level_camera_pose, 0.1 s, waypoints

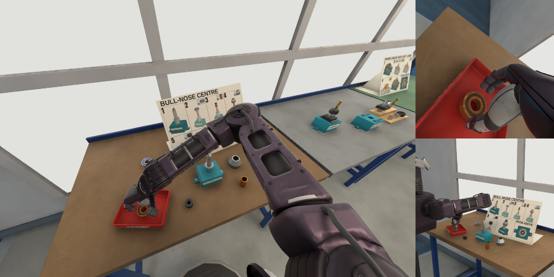R -226 493 193, 0 100 0, -100 0 -1, 52, tips 13 6 105, 20 71 106, 5 71 105, -8 36 48, -18 35 43. Base. Camera 527, 0 67 74, 100 0 0
R444623298500600500400500499052t500500500i500500500m500500500r500500500l500500500 B500500500

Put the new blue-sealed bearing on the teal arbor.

R444616301500600500400500498062t500496500i500506500m500506500r500499506l500498505
